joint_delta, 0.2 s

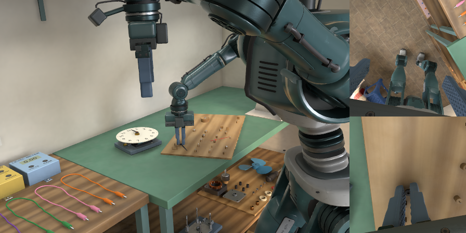R joints -8 84 -25 102 76 -60 110, 315 -484 20, 0 0 -100, -100 7 0, 9. L joints 126 38 -98 105 -59 97 -114, 392 141 410, 0 0 -100, 0 -100 0, 110. Torso joints 448. Base. Camera 352 837 571, -1 -95 -32, -100 3 -5

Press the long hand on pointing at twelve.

R501498500498498500499491 L500499500499500500500500 B500500500
